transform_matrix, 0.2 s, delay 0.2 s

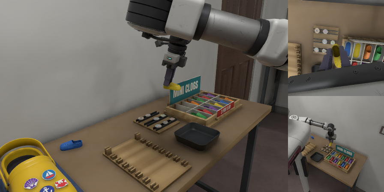R 654 -247 159, 25 -1 -97, -6 -100 -1, 20. Base. Camera 403 514 385, 40 -85 -33, -91 -41 -3
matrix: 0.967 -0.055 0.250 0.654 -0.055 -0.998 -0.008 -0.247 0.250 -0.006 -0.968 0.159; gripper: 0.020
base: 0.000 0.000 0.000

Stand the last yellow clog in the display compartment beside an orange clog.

matrix: 0.920 -0.314 0.237 0.619 -0.303 -0.950 -0.080 -0.319 0.250 0.002 -0.968 0.114; gripper: 0.000
